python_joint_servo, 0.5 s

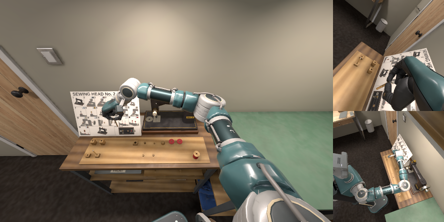R joints 77 26 -76 87 84 -55 -9, 586 87 220, 4 10 -99, 39 91 11, 0, tips 17 36 106, 19 53 108, 6 44 67, -10 41 60, -21 40 55. Torso joints 727. Base. Head -21 44. Camera 132 -32 653, 67 -25 -69, -35 -94 0
arm.servo_j([1.352, 0.448, -1.323, 1.522, 1.475, -0.963, -0.161])
arm.gripper.move(0.000)
arm.move_thumb(0.017, 0.036, 0.106)
arm.move_index(0.019, 0.053, 0.108)
arm.move_middle(0.006, 0.044, 0.067)
arm.move_ring(-0.010, 0.041, 0.060)
arm.move_little(-0.021, 0.040, 0.055)
torso.move(0.727)
base.move(0.000, 0.000, 0.000)
head.move(-0.360, 0.762)

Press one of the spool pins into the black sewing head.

arm.servo_j([1.390, 0.692, -1.218, 1.561, 1.700, -1.107, -0.403])
arm.move_thumb(0.018, 0.039, 0.105)
arm.move_index(0.019, 0.051, 0.106)
arm.move_middle(0.006, 0.043, 0.067)
arm.move_ring(-0.010, 0.041, 0.061)
